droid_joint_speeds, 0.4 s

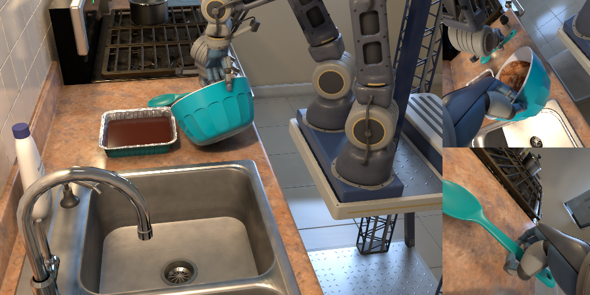R joints 30 23 29 125 -61 58 140, 570 -278 953, 0 0 -100, -12 -99 1, 8, tips 14 24 91, 15 52 92, 5 38 53, -9 35 48. L joints -31 6 -12 106 7 66 -53, 542 5 1113, -21 48 -85, -29 80 53, 0, tips 13 -33 104, 18 -43 106, 5 -42 105, -11 -45 101. Torso joints 522. Camera 711 1088 1654, -12 -83 -55, -99 14 0

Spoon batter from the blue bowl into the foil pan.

[0.18, -0.39, 0.05, -0.18, 0.28, 0.02, -0.81, 1.00, 0.000, 0.000, 0.000, 0.000, 0.000, 0.000, 0.000, 0.000, 0.000, 0.000, 0.002, -0.003, 0.00, 0.00, 0.00, 0.00, 0.00, 0.00, 0.00, 1.00, 0.000, 0.000, 0.000, 0.000, 0.000, 0.000, 0.000, 0.000, 0.000, 0.000, 0.000, 0.000, 0.000]
